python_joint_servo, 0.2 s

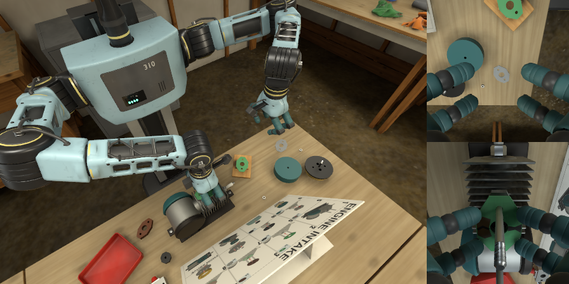R joints 106 12 -111 92 106 -73 74, 445 5 124, 0 -1 -100, 100 0 0, 29, tips 19 -22 109, 19 24 110, -19 24 109, -19 -22 109. L joints 115 68 -104 118 103 -94 50, 409 265 215, 0 -1 -100, -100 0 0, 40, tips 18 28 112, 19 -28 112, -19 -28 112, -19 28 112. Torso joints 653. Base. Camera 706 -87 723, -54 28 -79, 54 84 -7
right.servo_j([1.856, 0.216, -1.938, 1.602, 1.849, -1.273, 1.292])
right.gripper.move(0.029)
right.move_thumb(0.019, -0.022, 0.109)
right.move_index(0.019, 0.024, 0.110)
right.move_middle(-0.019, 0.024, 0.109)
right.move_ring(-0.019, -0.022, 0.109)
left.servo_j([2.008, 1.180, -1.815, 2.063, 1.796, -1.634, 0.871])
left.gripper.move(0.040)
left.move_thumb(0.018, 0.028, 0.112)
left.move_index(0.019, -0.028, 0.112)
left.move_middle(-0.019, -0.028, 0.112)
left.move_ring(-0.019, 0.028, 0.112)
torso.move(0.653)
base.move(0.000, 0.000, 0.000)

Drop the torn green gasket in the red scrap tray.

right.servo_j([1.885, 0.224, -1.906, 1.600, 1.877, -1.315, 1.283])
right.gripper.move(0.014)
right.move_thumb(0.019, -0.017, 0.107)
right.move_index(0.019, 0.018, 0.106)
right.move_middle(-0.019, 0.018, 0.106)
right.move_ring(-0.019, -0.018, 0.106)
